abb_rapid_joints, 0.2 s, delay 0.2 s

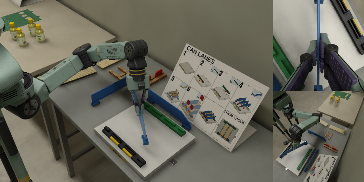R joints -15 93 61 102 69 98 27, 566 -331 146, -20 -31 -93, -86 51 1, 3. Torso joints 587. Base. Camera -15 -959 966, 51 57 -64, 75 -66 1
MoveAbsJ [-15.0,93.3,61.2,101.8,68.6,98.4,27.1], vmax, fine, tool0;
g_MoveTo 3.0;
Set_torso [587.4];
Set_base [0.0,0.0,0.0];

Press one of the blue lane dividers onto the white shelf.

MoveAbsJ [-8.2,95.9,64.5,92.3,65.2,100.5,45.9], vmax, fine, tool0;
g_MoveTo 0.3;
